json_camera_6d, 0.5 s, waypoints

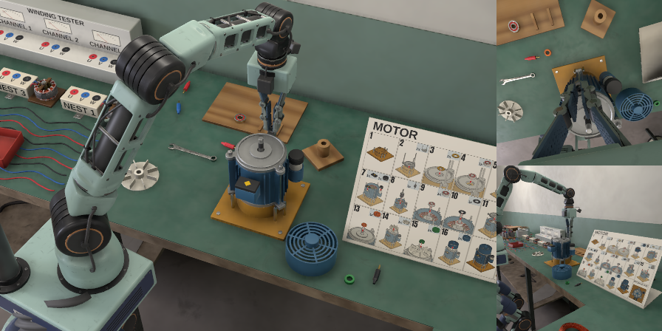R 55 -101 1676, 2 69 73, 93 25 -27, 9. Camera 1358, -2 -69 -73
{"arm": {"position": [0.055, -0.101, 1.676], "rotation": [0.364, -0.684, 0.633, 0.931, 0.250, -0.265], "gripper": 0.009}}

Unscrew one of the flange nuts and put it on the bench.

{"arm": {"position": [0.055, -0.099, 1.676], "rotation": [-0.712, -0.500, 0.492, 0.701, -0.529, 0.478], "gripper": 0.000}}
